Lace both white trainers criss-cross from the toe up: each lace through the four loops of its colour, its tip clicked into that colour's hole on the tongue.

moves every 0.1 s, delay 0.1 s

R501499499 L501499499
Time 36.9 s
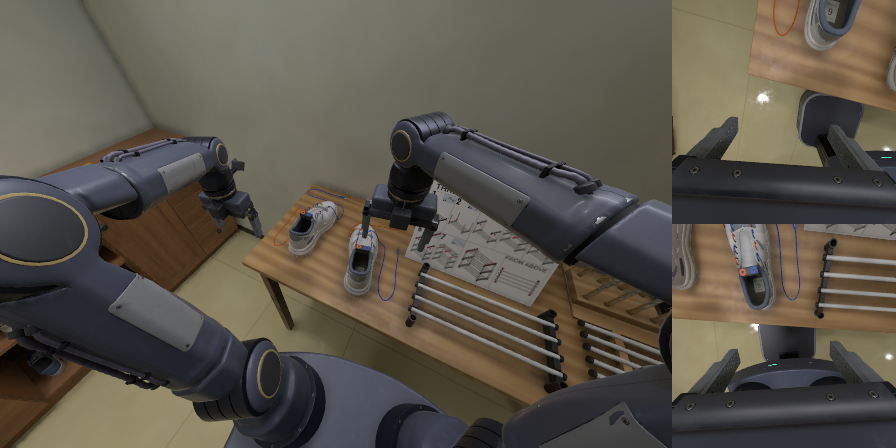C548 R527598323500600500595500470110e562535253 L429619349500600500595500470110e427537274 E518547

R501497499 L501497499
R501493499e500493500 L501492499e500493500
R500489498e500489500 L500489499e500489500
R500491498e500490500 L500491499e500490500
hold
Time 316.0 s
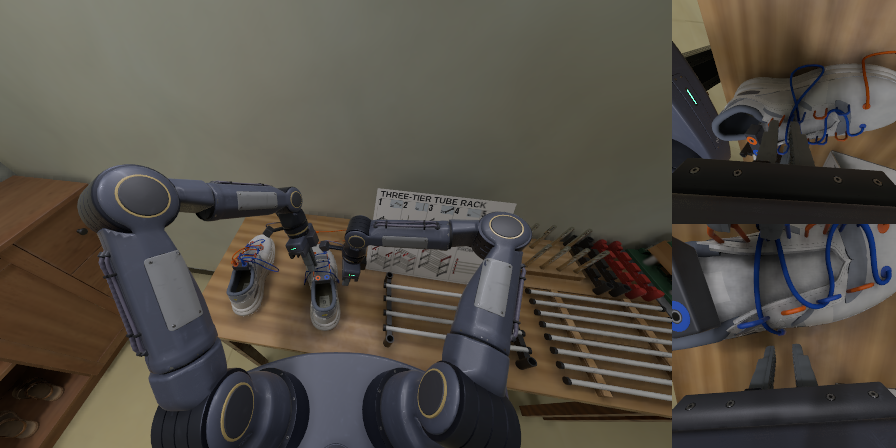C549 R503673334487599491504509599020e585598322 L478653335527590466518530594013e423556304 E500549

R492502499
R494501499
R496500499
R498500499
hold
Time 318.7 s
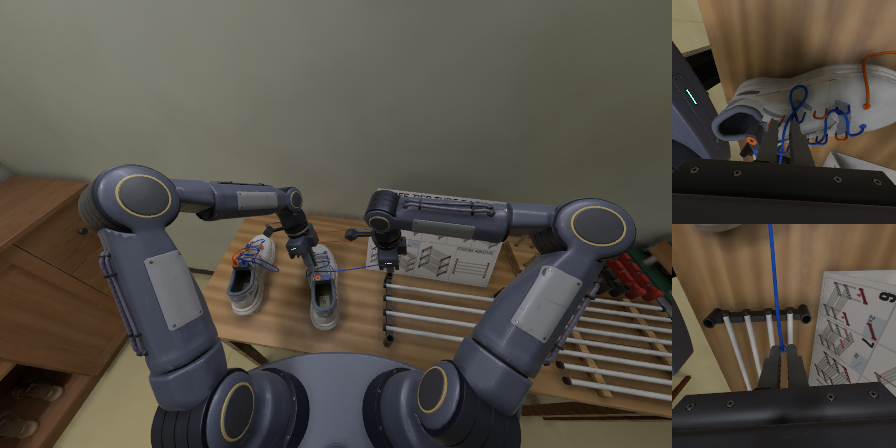C549 R537639328526597497511500599008e593570303 L478654335527590466518530594013e423556304 E500549

R538468495498500491500e501469465
R533473496499500493500 L499497500
R524482496 L496489503
R515490497500500498500 L493478507
L490467511
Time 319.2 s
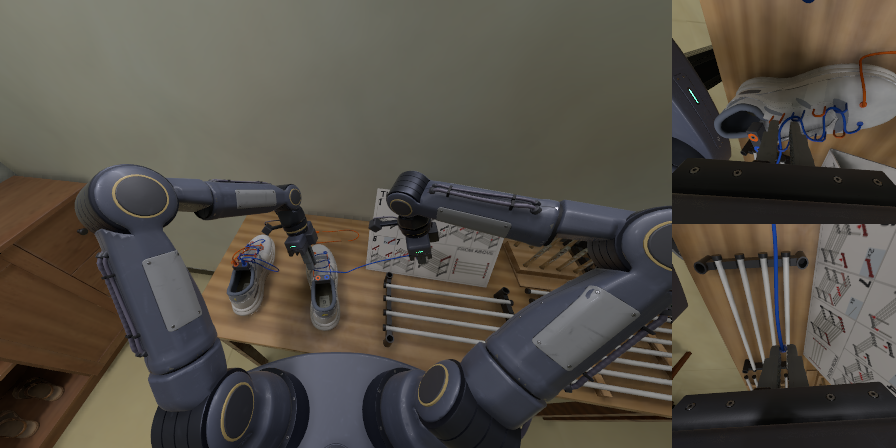C549 R553626326537593496510500599008e595557286 L477651336527590466518530594013e423555303 E500549

R502498499 L489462513
L493473509
hold
hold
hold
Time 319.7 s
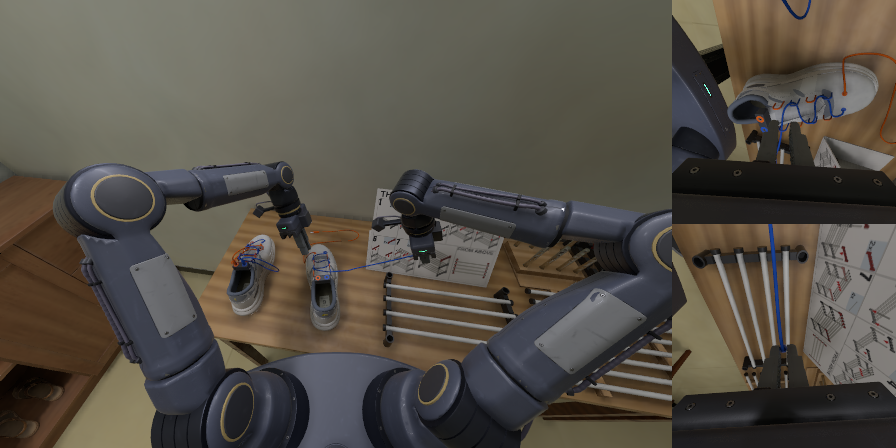C549 R554626326538593496511500599008e595557285 L474639340527590466518530594013e422552299 E500549

L499500499
hold
hold
L499500499
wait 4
R497499499500501500500 L499499498501502499517
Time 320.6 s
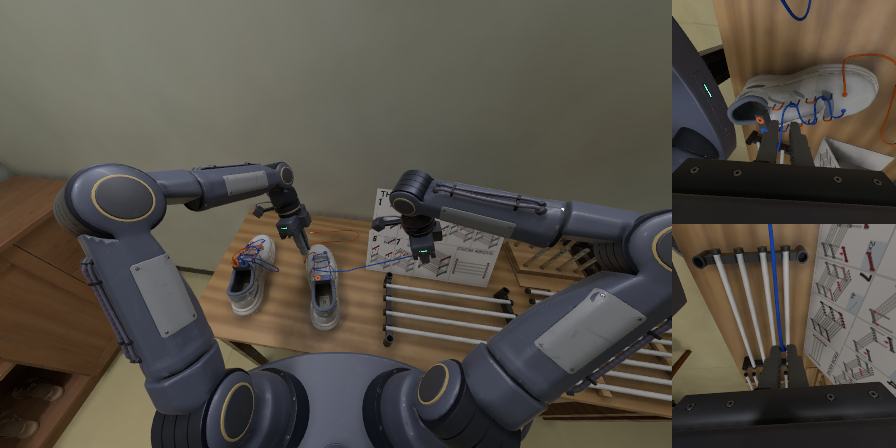C549 R554626326538593496511500599008e595557285 L474639340527590466518530594013e422552299 E500549

R493498499501503501500 L498498497503506498500
R487498498501506503500 L497498497505510496500
R483497497502509504500 L496498496506513495500
R480497497502510504500 L495498495507516494500
R479497497502511503500 L495497495508517494500
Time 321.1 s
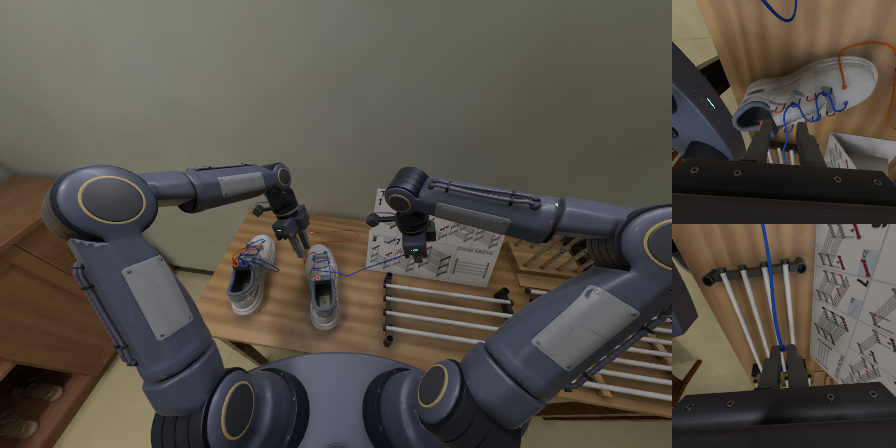C549 R549625326533594494520499598008e594556286 L473639339527591468534522591030e420551298 E500549

R478497497501511504500e493503511 L495497495508518494500
R479497497501511504500e494503510 L495497495508517494500
R479497497501511504500e493502509 L495497495508518494500
R479496497501511504500e492500508 L495497494507518495500
R479497497501511504500e493500508 L495497495507517495500
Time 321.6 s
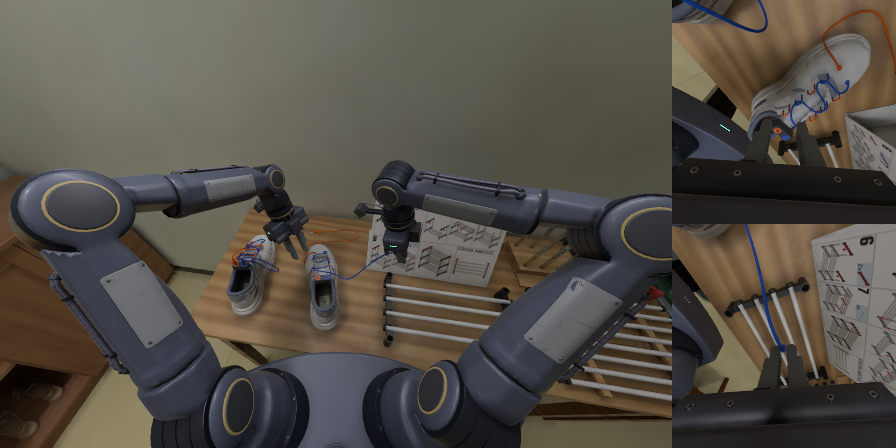C549 R538623325526596490539499592008e590556291 L470637337528592473563504577030e416550293 E500549

R480498497502511504500 L495497495508517495500
R481500497503511504500 L495497495508517495500
R482501497504510504500 L495497494508518495500e491500493
R482501497504510504500 L496497494508518495500e491501493
R482501497504510504500 L496497495508518496500
